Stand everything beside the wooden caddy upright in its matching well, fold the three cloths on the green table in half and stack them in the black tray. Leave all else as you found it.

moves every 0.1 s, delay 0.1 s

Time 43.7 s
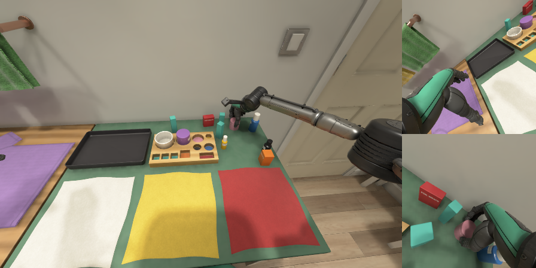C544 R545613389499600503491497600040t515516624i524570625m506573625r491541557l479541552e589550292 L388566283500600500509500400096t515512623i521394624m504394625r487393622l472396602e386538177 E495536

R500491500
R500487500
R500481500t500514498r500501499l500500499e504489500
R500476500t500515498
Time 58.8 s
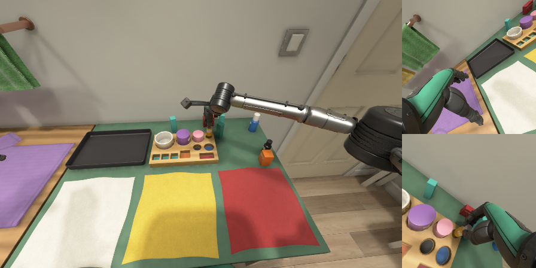C544 R512599367501600506491494599007t516534624i524555625m506558625r490543556l478542551e586545294 L388567283500600500509500400096t515512623i521394624m504394625r487393622l472396602e386538177 E495536

R501505500499500500500
R501506500i499495498
R500506500t500515495
R499506500
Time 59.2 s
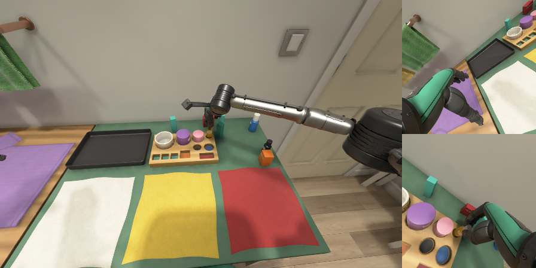C544 R512601367501600505491495599007t516534625i523555625m506558625r490543556l478542551e585546294 L388567283500600500509500400096t515512623i521394624m504394625r487393622l472396602e386538177 E495536

R499505500m500490495
R500505500
R500505500
R500505499
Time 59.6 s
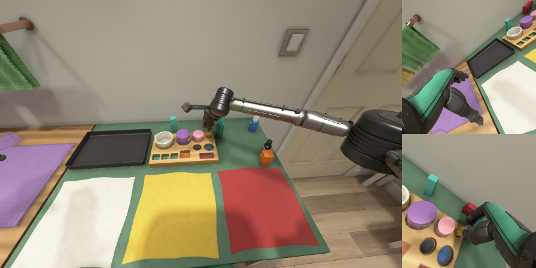C544 R512603367501600505491495599007t516534625i524555625m507558625r490543556l478542551e585547294 L388567283500600500509500400096t515512623i521394624m504394625r487393622l472396602e386538177 E495536

R500506499
R500506500
R500505500
R500504500
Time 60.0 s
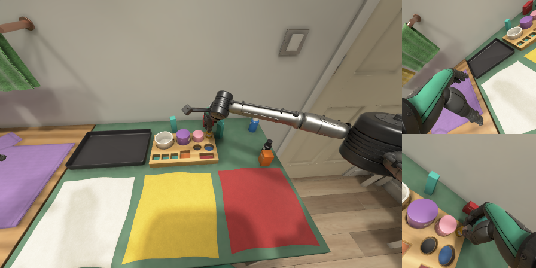C544 R512606367501600505491495599007t516534625i524555625m507558625r490543556l478542551e585548294 L388567283500600500509500400096t515512623i521394624m504394625r487393622l472396602e386538177 E495536

hold
R501503499
R500500500m499489494
hold
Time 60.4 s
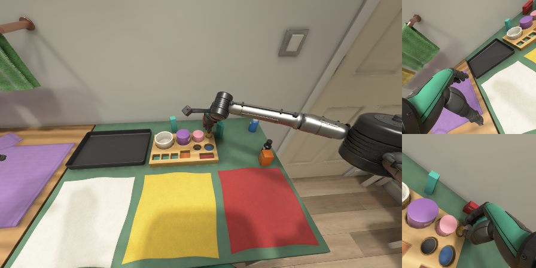C544 R512606367501600505491495599007t516535625i524555625m507558625r490543556l478542551e585549294 L388567283500600500509500400096t515512623i521394624m504394625r487393622l472396602e386538177 E495536

hold
hold
hold
hold
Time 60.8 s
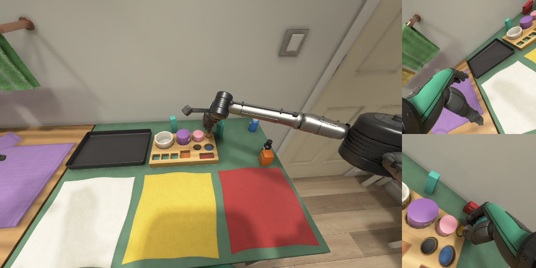C544 R512606367501600505491495599007t516534625i524555625m507558625r490543556l478542551e585549294 L388567283500600500509500400096t515512623i521394624m504394625r487393622l472396602e386538177 E495536

Rt500510497i499497499m499492497
Rt500502500i500499500m500498500
Rt500499500i500501500m500501500
Rt500499500i500501500m500501500
Rt500498499i500502499m500502499
R500500499t500498500i500503500m500502500
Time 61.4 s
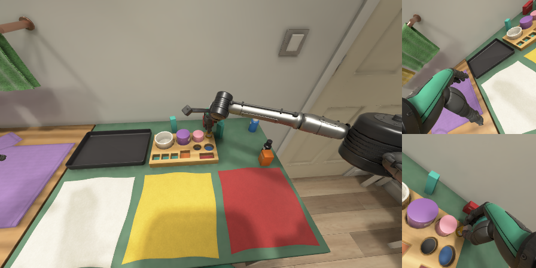C544 R512606367501600505491495599010t516532625i524556625m506560626r490543556l478542551e585549294 L388567283500600500509500400096t515512623i521394624m504394625r487393622l472396602e386538177 E495536

Rt500494500i500510500m500507500r500499502l500499501
Rt500489500i500514500m500512500r500497503l500500503
Rt500492500i500512500m500510500r500498506l500499503
Rm500505500r500499504l501498506
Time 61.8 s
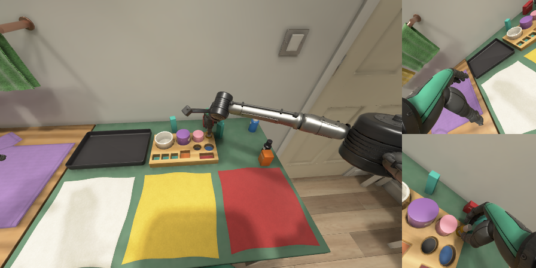C544 R512606367501600505491495599029t516525625i524568625m506569625r490541558l478542553e585549294 L388567283500600500509500400096t515512623i521394624m504394625r487393622l472396602e386538177 E495536

Rt499499500
Rr500500502l500500503
Rr500500502l500500502
Rr500500502
Rr500500502
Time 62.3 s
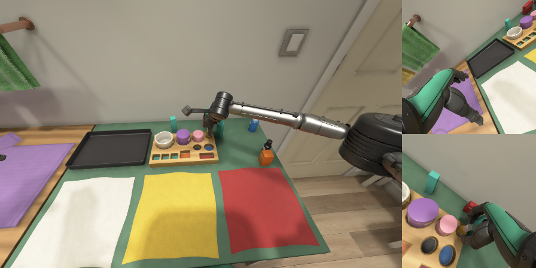C544 R512606367501600505491495599035t515522625i524572625m506572625r490540565l478540559e585549294 L388567283500600500509500400096t515512623i521394624m504394625r487393622l472396602e386538177 E495536

Rr500500502
Rr500500502
hold
R500498500
R500496500
R501492500
R501488500
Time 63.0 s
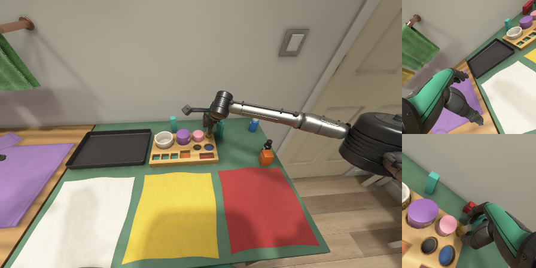C544 R512605367501600505491495599035t515522625i524572625m506572625r490540566l478540559e585549294 L388567283500600500509500400096t515512623i521394624m504394625r487393622l472396602e386538177 E495536

R501482500
R502478499
R510478497
R521482495499500500500
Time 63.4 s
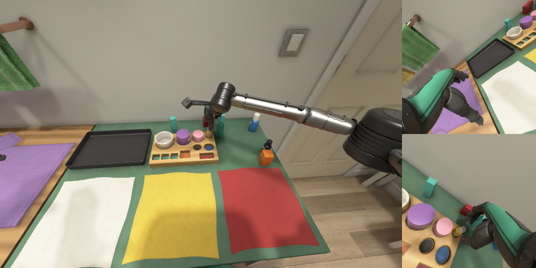C544 R512598367501600505491495599034t515522625i524572625m506572625r490540566l478540559e586546294 L388567283500600500509500400096t515512623i521394624m504394625r487393622l472396602e386538177 E495536

R530489493
R534495492e528494484
R536500491499500500500e529494482
R536500491t500499500
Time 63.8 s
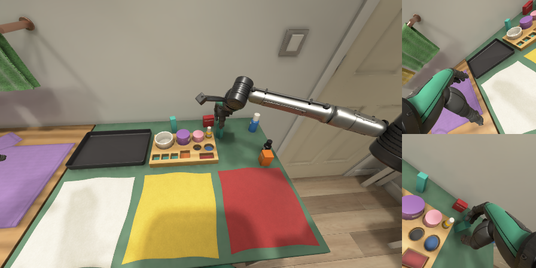C544 R524594364501600504491496599034t515522625i524572625m506572625r490540566l478540559e595544290 L388567283500600500509500400096t515512623i521394624m504394625r487393622l472396602e386538177 E495536

R536501491498500500500
R535499491
R535500491
R535500490499500500500i500501500m500501500
